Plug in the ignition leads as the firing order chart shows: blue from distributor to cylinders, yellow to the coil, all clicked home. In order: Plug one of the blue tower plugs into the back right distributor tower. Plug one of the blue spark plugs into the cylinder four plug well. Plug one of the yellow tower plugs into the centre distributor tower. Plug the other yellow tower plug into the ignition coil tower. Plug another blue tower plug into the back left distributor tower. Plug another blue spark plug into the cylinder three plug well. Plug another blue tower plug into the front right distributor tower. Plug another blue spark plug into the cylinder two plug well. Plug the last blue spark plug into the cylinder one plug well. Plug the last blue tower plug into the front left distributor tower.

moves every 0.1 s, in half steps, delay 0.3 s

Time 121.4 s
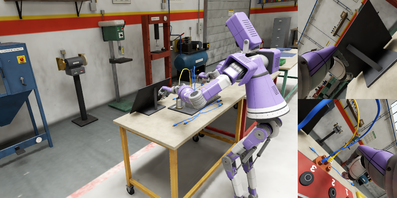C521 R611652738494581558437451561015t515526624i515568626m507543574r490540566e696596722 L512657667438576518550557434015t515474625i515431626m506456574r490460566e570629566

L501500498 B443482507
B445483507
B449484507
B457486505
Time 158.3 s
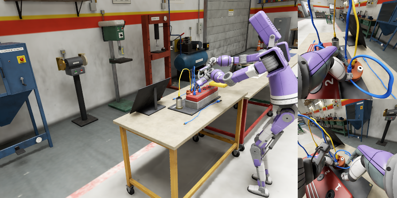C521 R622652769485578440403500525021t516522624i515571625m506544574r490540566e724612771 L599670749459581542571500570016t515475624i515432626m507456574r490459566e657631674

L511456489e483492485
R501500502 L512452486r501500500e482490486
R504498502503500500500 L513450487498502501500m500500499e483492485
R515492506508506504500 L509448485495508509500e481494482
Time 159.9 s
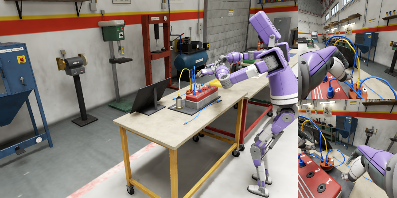C521 R637643775461587470412475541021t516522624i515571625m506544574r490540566e754605784 L606638735442566548581543539015t515475624i515433626m506456574r490460566e640628647

R548476516524520514500 L517514464492518522500
R548474516524520514500 L516514465492518522500
R547476515525518513500 L516514468492518522500
R537480512521514511500 L512510473493514518500
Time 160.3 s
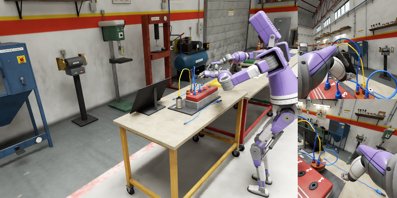C521 R647638779451586490421460547021t516522624i515571625m506544574r490540566e766607784 L609640727439559552577560523015t515475624i515433626m506456575r490460566e638628634

R525486509515510509500 L508508481496510511500e498490471
R512494506 L504504492499506506500
R504500502 L500502497
R500502500500500500500
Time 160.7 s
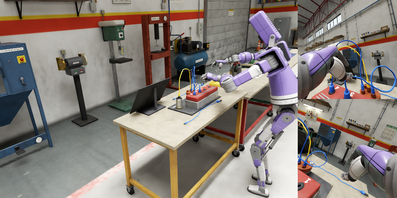C521 R655633782443582509431446548021t516522624i515571625m506544574r490540566e773608783 L612642721437553556570571512015t515475624i515433626m506456575r490460566e638627626

L500500500
hold
hold
B500502500
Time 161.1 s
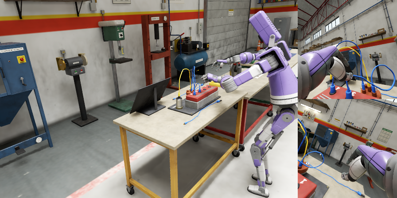C521 R656633783442580513433443548021t516522624i515571625m506544574r490540566e775608783 L613642720437552558568572509015t515475624i515433626m506456575r490460566e638626624

B499505500
B498508499
B498511499
B498514499
B497517499
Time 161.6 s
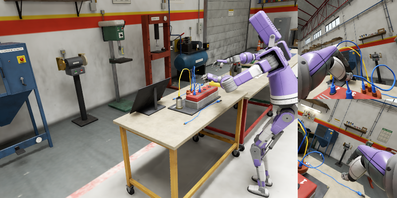C521 R656633782442580513433443548021t516522624i515571625m506544574r490540566e774608781 L612642719437552558568572509015t515475624i515433626m506456575r490460566e637626622

B497520499
B496523499
B496525498
B495528498
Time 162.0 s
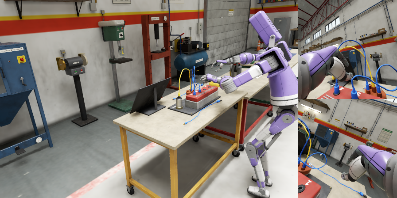C521 R653633776442580513433443548021t516522624i515571625m506544574r490540566e771608774 L609642714437552558568572509015t515475624i515433626m506456575r490460566e633626616

B495529498
B495531498
B495533498
B494535497
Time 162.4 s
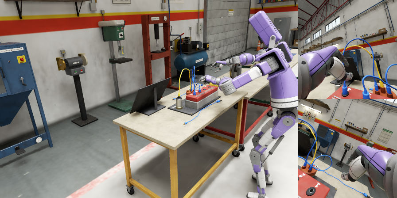C521 R649633766442580513433443548021t516522624i515571625m506544574r490540566e766608763 L604642703437552558568572509015t515475624i515433626m506456575r490460566e628626605

B494536497
B494537498
B494538498
B494539497
